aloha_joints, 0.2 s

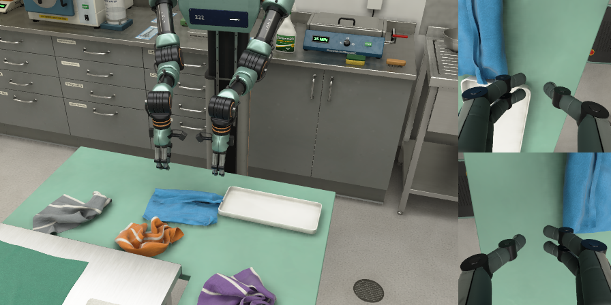R joints 38 -15 54 -11 -92 9, 602 -95 935, 1 2 -100, 100 -1 1, 23, tips 0 -20 145, 12 19 147, -12 19 146. L joints 38 -15 54 -11 -92 8, 602 97 935, 1 -2 -100, -100 0 -1, 22, tips 0 20 145, 12 -19 146, -12 -19 147. Torso joints 860. Base. Camera 1926 349 1884, -83 -14 -55, -17 99 1
[0.667, -0.260, 0.939, -0.188, -1.610, 0.148, 0.18, 0.000, 0.020, 0.145, 0.012, -0.019, 0.146, -0.012, -0.019, 0.147, 0.663, -0.262, 0.944, -0.184, -1.608, 0.162, 0.18, 0.000, -0.020, 0.145, 0.012, 0.019, 0.147, -0.012, 0.019, 0.146, 0.860, 0.000, 0.000, 0.000]

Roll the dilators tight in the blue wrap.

[0.669, -0.259, 0.934, -0.187, -1.608, 0.149, 0.18, 0.000, 0.020, 0.145, 0.012, -0.019, 0.146, -0.012, -0.019, 0.147, 0.665, -0.262, 0.940, -0.183, -1.605, 0.163, 0.18, 0.000, -0.021, 0.145, 0.012, 0.019, 0.147, -0.012, 0.019, 0.146, 0.860, 0.001, 0.000, 0.000]
